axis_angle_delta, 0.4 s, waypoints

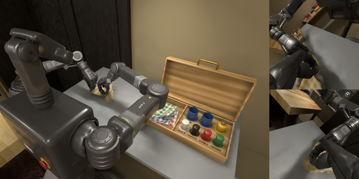R 410 142 91, 1 0 -100, -26 96 0, 0, tips 15 38 125, 24 53 125, 7 51 126, -10 43 56, -22 42 51. L 405 262 91, 0 0 -100, 14 99 0, 1, tips 16 -40 125, 23 -58 124, 6 -52 127, -10 -43 56, -22 -42 51. Base. Camera -138 -441 724, 66 43 -62, 53 -85 -1

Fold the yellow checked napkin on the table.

right position: -1.6 -5.6 2.7; rotation: 0.00 0.05 -1.00 8.2; thumb: 0.1 1.3 -0.5; index: -0.1 -0.4 -0.2; middle: -0.1 -0.7 -0.3; ring: 0.0 0.0 0.0; little: 0.1 -0.1 0.1
left position: -1.3 -5.6 2.7; rotation: 0.04 0.06 1.00 2.3; gripper: 0.0; thumb: 0.0 -1.3 -0.4; index: 0.0 0.2 0.0; middle: -0.1 0.8 -0.4; ring: 0.0 0.0 0.0; little: 0.1 0.1 0.1
